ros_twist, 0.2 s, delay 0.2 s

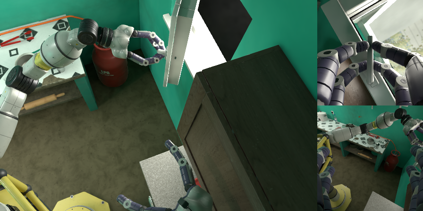R 547 -271 1598, 2 93 -37, 99 2 10, 202, tips 29 -117 235, 29 116 235, -29 116 235, -29 -116 235. L 1012 104 1439, 60 -71 -36, 77 39 50, 5, tips 30 16 232, 29 -15 232, -29 -13 231, -29 12 232. Camera 443 -355 2513, 31 24 -92, 67 -74 4

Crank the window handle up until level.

right_twist: {linear: {x: 0.000, y: 0.000, z: 0.000}, angular: {x: 0.00, y: 0.00, z: 0.00}}
right_gripper: {position: 0.202}
right_thumb: {thumb_x: 0.000, thumb_y: 0.000, thumb_z: 0.000}
right_index: {index_x: 0.000, index_y: 0.000, index_z: 0.000}
right_middle: {middle_x: 0.000, middle_y: 0.000, middle_z: 0.000}
right_ring: {ring_x: 0.000, ring_y: 0.000, ring_z: 0.000}
left_twist: {linear: {x: 0.021, y: 0.012, z: 0.017}, angular: {x: 0.20, y: -0.37, z: -0.02}}
left_gripper: {position: 0.000}
left_thumb: {thumb_x: 0.000, thumb_y: -0.006, thumb_z: -0.006}
left_index: {index_x: 0.000, index_y: 0.014, index_z: -0.005}
left_middle: {middle_x: 0.000, middle_y: 0.007, middle_z: -0.006}
left_ring: {ring_x: 0.000, ring_y: -0.011, ring_z: -0.005}
